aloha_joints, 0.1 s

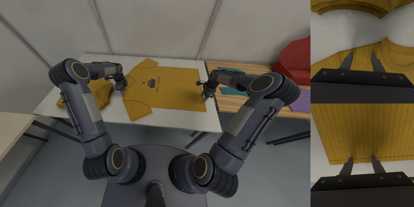R joints 15 46 6 76 -28 58 -86, 560 -314 28, 0 1 -100, 100 1 0, 51. L joints 13 46 4 76 -27 57 -85, 562 311 28, 0 0 -100, 100 1 0, 50. Torso joints 470. Base. Head 6 56. Camera 45 7 671, 55 6 -83, 10 -100 0
[0.224, 0.809, 0.070, 1.324, -0.477, 1.000, -1.477, 0.46, 0.254, 0.806, 0.104, 1.328, -0.494, 1.006, -1.496, 0.46, 0.470, 0.000, 0.000, 0.000, 0.099, 0.979]

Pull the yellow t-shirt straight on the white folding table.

[0.227, 0.824, 0.068, 1.322, -0.481, 0.985, -1.475, 0.46, 0.255, 0.821, 0.101, 1.328, -0.498, 0.989, -1.492, 0.46, 0.470, 0.000, 0.000, 0.000, 0.100, 0.979]
